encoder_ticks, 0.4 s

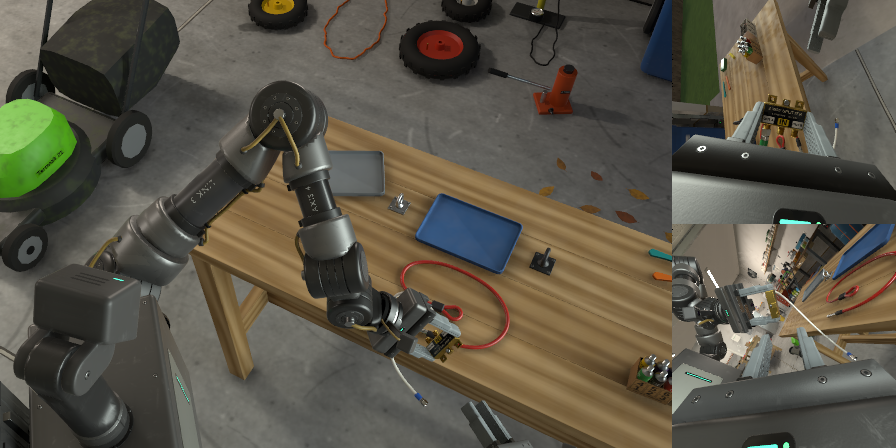R joints 59 24 -48 69 -62 45 -100, 581 -36 983, -18 98 0, 69 13 -71, 36. L joints 126 15 -125 128 -48 -35 -71, 560 83 1018, 71 -25 -66, -70 -17 -70, 54. Torso joints 674. Camera 249 -362 2046, 17 58 -80, 96 -29 -1
2721,2325,1499,2839,1345,2561,906,36,3486,2221,625,3499,1503,1655,1245,54,674

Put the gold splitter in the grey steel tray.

2748,2362,1467,2799,1320,2627,868,36,3609,2447,623,3522,1506,1826,1236,44,674
